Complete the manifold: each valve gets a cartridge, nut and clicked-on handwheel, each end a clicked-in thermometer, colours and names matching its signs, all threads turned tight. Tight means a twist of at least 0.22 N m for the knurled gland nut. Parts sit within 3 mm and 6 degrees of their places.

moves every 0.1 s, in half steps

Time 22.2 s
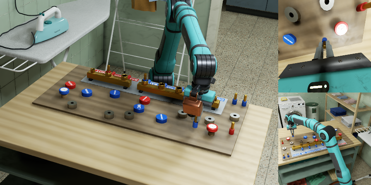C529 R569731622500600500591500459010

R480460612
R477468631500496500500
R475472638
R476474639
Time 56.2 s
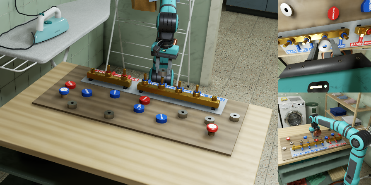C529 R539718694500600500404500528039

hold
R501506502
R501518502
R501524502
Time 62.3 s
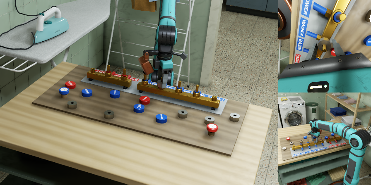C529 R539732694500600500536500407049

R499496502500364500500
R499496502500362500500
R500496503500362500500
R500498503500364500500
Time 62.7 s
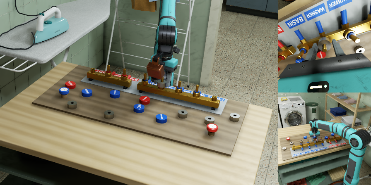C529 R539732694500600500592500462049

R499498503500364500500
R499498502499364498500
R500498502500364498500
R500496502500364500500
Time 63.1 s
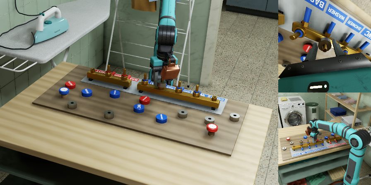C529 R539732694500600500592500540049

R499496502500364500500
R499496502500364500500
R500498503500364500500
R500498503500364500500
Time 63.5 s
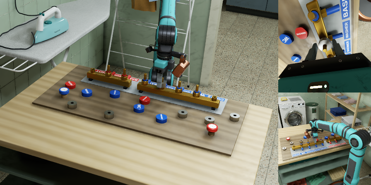C529 R539732694500600500535500594049

R499498503500364500500
R499498502500364500500
R500498502500364500500
R500498502500388500500
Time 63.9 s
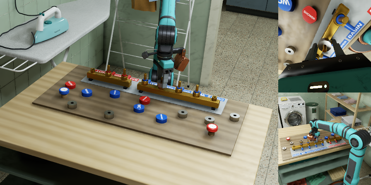C529 R539732694500600500457500590049

R501496503500430500500
hold
hold
R499498502500500500460
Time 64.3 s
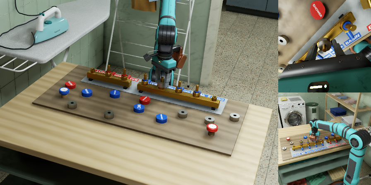C529 R539732694500600500439500579049

R499498502500500500460
R499498502500500500460
hold
R499498502500524500500
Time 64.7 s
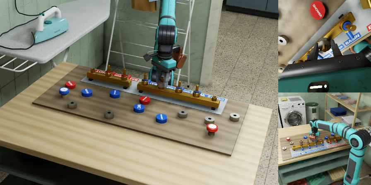C529 R539732694500600500439500579039

R499498502500568500500
R499498502500606500500
R499498502500628500500
R499498502500636500500
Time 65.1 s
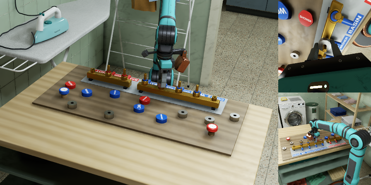C529 R539732694500600500493500600039

R500498502500638500500
R500498502500638500500
R500498502500638500500
R500498500500638500500
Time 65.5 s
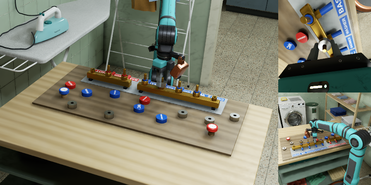C529 R539732694500600500568500573039

R500498500500636500500
R499498502500636500500
R499498502498636499500
R500498500500636500500
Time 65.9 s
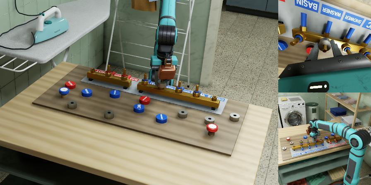C529 R539732694500600500600500502039

R500498500500636500500
R500498500500636500500
R498498501498638501500
R498498501498638501500
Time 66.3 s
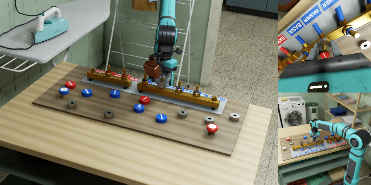C529 R539732694500600500570500429039

R498498501500636500500
R499498502500636500500
R499498502500636500500
R498498501500636500500
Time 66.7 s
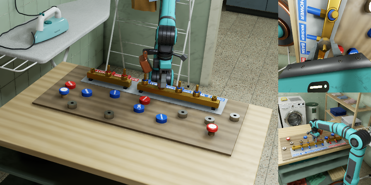C529 R539732694500600500498500400039

R498498502500636500500
R498498502500636500500
R498498501500638500500
R498498501500638500500
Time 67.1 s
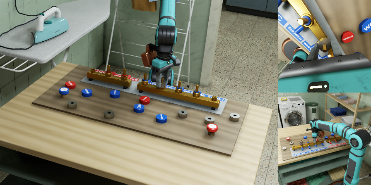C529 R539732694500600500426500432039

R499498501500636500500
R499498502500612500500
R499498502500570500500
hold
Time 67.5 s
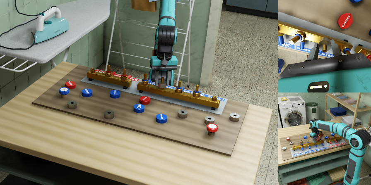C529 R539732694500600500401500485039

hold
hold
hold
R500498502500500500510
hold
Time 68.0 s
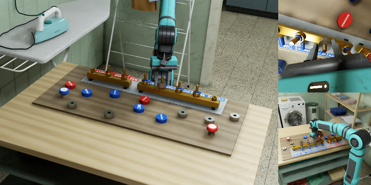C529 R539732694500600500401500487049

hold
hold
R500498502500474500500
R500498502500430500500
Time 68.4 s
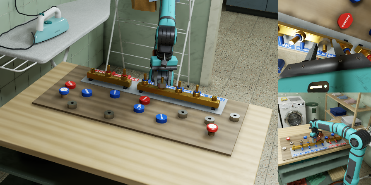C529 R539732694500600500402500480049

R500498502500390500500
R499498502500368500500
R499496502499360502500
R499496502499358502500
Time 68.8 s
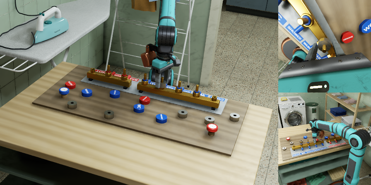C529 R539732694500600500443500418049

R500496503498358501500
R499498503500358500500
R499498504500358500500
R500498502500358500500
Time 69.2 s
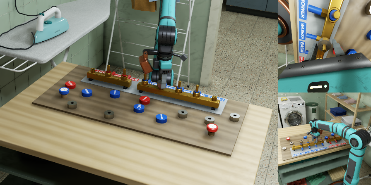C529 R539732694500600500513500401049

R500498502500358500500
R499498502500358500500
R499498502498358499500
R500498503499358499500
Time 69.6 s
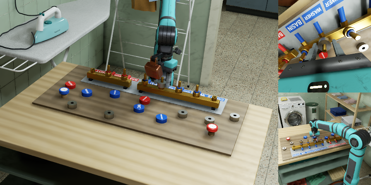C529 R539732694500600500588500452049

R499496503499358498500
R499496503500358500500
R500496502500358500500
R500498502500358500500
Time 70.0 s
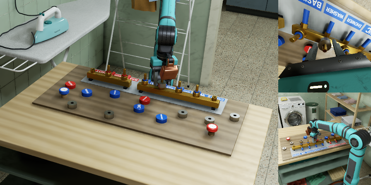C529 R539732694500600500597500523049

R500498502500358500500
R499498502500360500500
R500498503500384500500
R500498503500428500500
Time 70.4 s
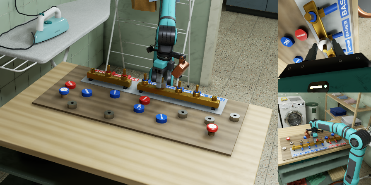C529 R539732694500600500550500586049

hold
hold
R499498503500500500460
R499496503500500500460
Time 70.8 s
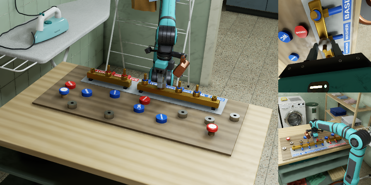C529 R539732694500600500538500592039

R499496503500500500460
R500496500500500500490
R500496500500526500490
R501498502500570500490
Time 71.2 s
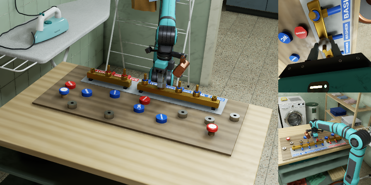C529 R539732694500600500544500590039

R500498500500612500500
R498498501500634500500
R498498501500640500500
R499498502500642500500
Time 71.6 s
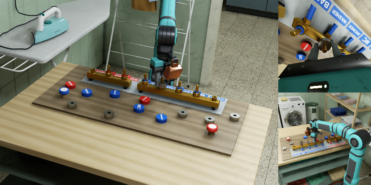C529 R539733694500600500594500535039

R499498502500642500500
R500498502500644500500
R500498500500644500500
R500498500500644500500
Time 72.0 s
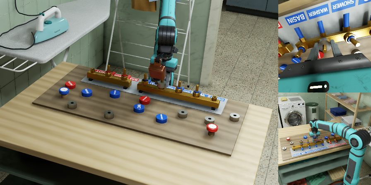C529 R539733694500600500593500462039

R498498501500642500500
R498498501500642500500
R499498501500642500500
R499498502500642500500
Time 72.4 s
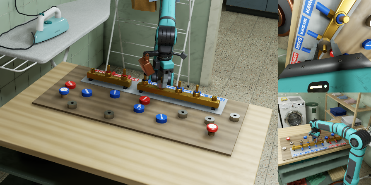C529 R539733694500600500534500406039

R499498502500642500500
R498498502500642500500
R498498502500642500500
R498498501500642500500
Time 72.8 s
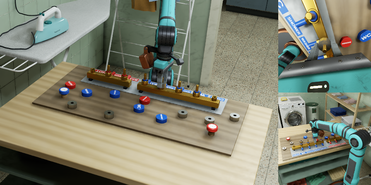C529 R539733694500600500444500417039

R498498501500642500500
R498498501500642500500
R499498502500618500500
R499498502500574500500
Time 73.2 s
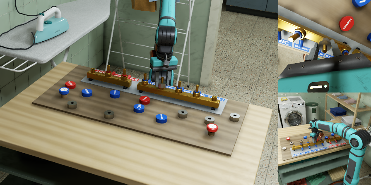C529 R539733694500600500402500479039

hold
hold
hold
hold
R500496502500500500510
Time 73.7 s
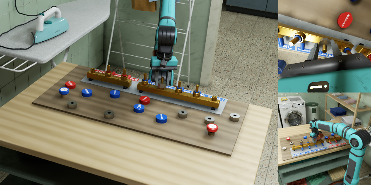C529 R539733694500600500401500487039

hold
hold
R500498502
R500498502500474500500
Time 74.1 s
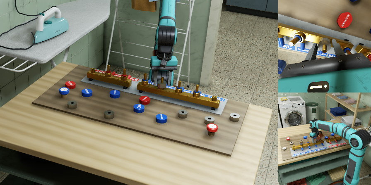C529 R539733694500600500401500487049

R500498502500430500500
R500498502500390500500
R499498502500366500500
R499498502500360500500
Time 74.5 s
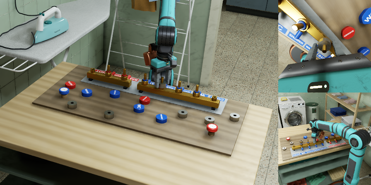C529 R539733694500600500427500431049

R500498503500358500500
R500496503498358501500
R499496503498358501500
R499496502498358501500
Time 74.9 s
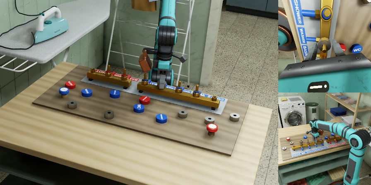C529 R539733694500600500502500400049

R500498502500358500500
R500498502500358500500
R499498502500358500500
R501498503500358500500
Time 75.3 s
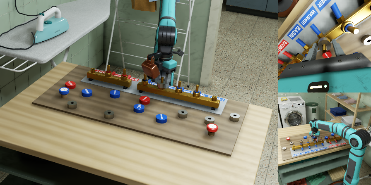C529 R539733694500600500576500435049

R500498503500358500500
R499498503500358500500
R499498503499358498500
R498496502500358498500
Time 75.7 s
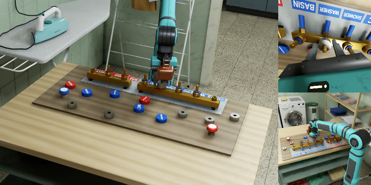C529 R539733694500600500600500503049

R500496502500360498500
R500496502500360500500
R499498502500358500500
R500498503500382500500
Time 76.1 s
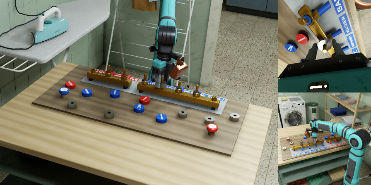C529 R539733694500600500557500582049

R500498503500428500500
hold
hold
R499498503499498498460
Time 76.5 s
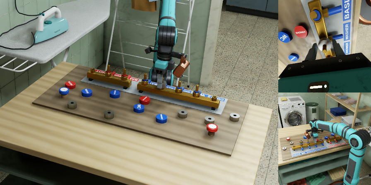C529 R539733694500600500538500592049

R499498503499500498460
R499498503500500500460
hold
R498498501500524500500
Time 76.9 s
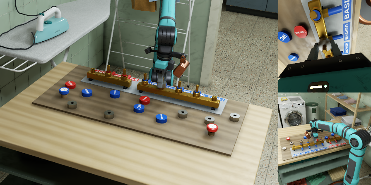C529 R539733694500600500538500592039

R498498501500564500500
R498498501500600500500
R498498501500622500500
R498498501500628500500
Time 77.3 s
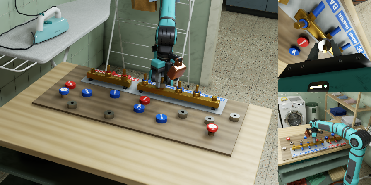C529 R539733694500600500581500558039

R499498502500630500500
R499498502500630500500
R499498502500630500500
R500498502500630500500
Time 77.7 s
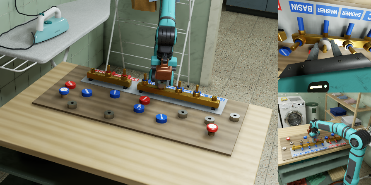C529 R539733694500600500599500486039

R500498502500630500500
R499498502500630500500
R498498501500630500500
R498498501500630500500
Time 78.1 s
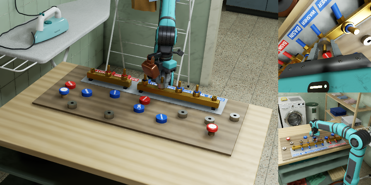C529 R539733694500600500562500421039

R499498501500630500500
R499498502500630500500
R499498502500630500500
R500498502500628500500
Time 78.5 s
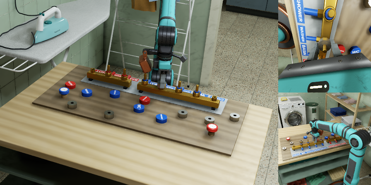C529 R539733694500600500499500400039

R498498502500628500500
R498498502500628500500
R498498501500630500500
R498498501500606500500
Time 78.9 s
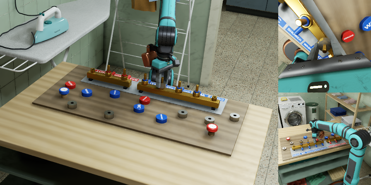C529 R539733694500600500424500435039

R499498501500566500500
hold
hold
hold
hold
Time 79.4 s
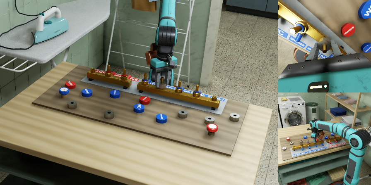C529 R539733694500600500414500449039

R499498502500504500517
hold
hold
hold
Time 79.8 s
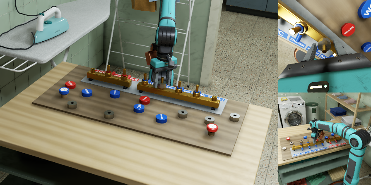C529 R539733694500600500413500450056

R501480503
R501454503
R503426499498484499500
R507412495498456499500
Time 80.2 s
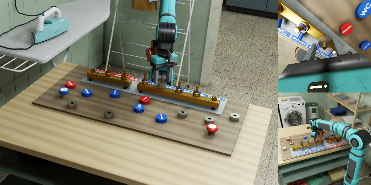C529 R539727694500600500414500449056

R521422480500422500500
R544450458500394500500
R567480431500376500500
R583498412500366500500
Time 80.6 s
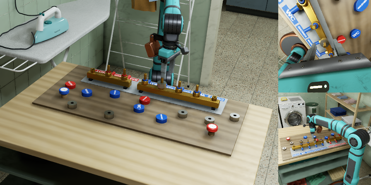C529 R543717689500600500445500417056

R591508406500364500500
R593514406500362500500
R592524406500362498500
R591534406498362498500
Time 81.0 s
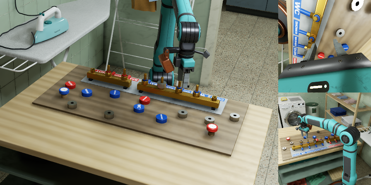C529 R559719673499600501522501402056

R590542408499364497500
R588544408498364499500
R587544411499364499500
R582542416499364498500
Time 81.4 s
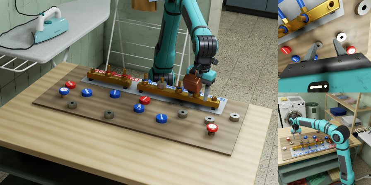C529 R574726657500600501586501449056

R570536427499364498500
R553526446500366498500
R533516465498390498500
R517506485498432498500
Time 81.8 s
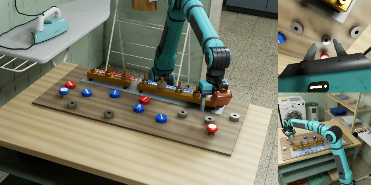C529 R586733644500600501594500533056

R506500496
hold
hold
hold
R499518502
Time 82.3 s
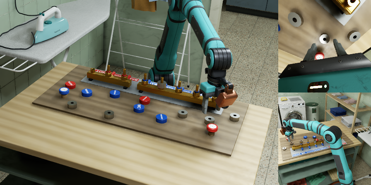C529 R587733643500600500590500545056

R499540502
R499558502
R498558504500502500500
R498544504
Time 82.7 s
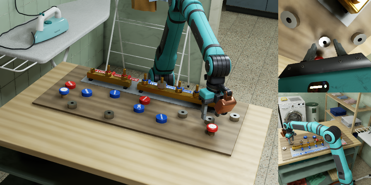C529 R587742643500600500590500544056

R498530504
R499514502
hold
hold
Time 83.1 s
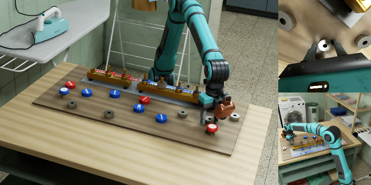C529 R587746643500600500590500544056

R501498503500500500460
R501498503500500500460
R499498502500500500460
R499496502500500500490
